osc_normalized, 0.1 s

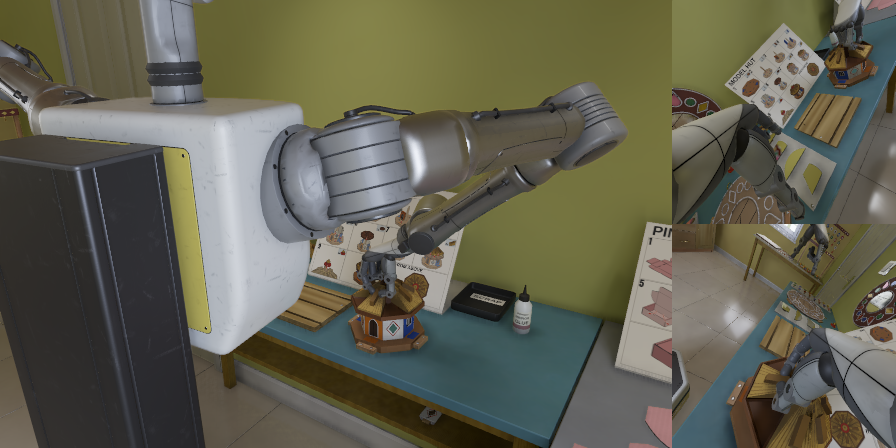R 523 -44 121, -6 5 -100, 18 98 3, 1, tips 18 39 122, 20 64 124, 7 49 68, -11 47 60. L 498 403 222, 0 0 -100, -82 57 0, 73, tips 9 10 133, 16 -112 134, 7 -47 80, -10 -43 72. Base. Camera -395 -486 650, 81 48 -33, 50 -86 -3

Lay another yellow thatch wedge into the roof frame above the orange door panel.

[0.000, 0.000, 0.000, 0.000, 0.000, 0.000, 0.87, -0.003, -0.015, -0.001, -0.003, 0.018, -0.001, 0.000, -0.003, 0.010, 0.000, -0.003, 0.009, 0.000, 0.000, 0.000, 0.000, 0.000, 0.000, -0.42, 0.000, 0.000, 0.000, 0.000, 0.000, 0.000, 0.000, 0.000, 0.000, 0.000, 0.000, 0.000, 0.000, 0.000, 0.000]
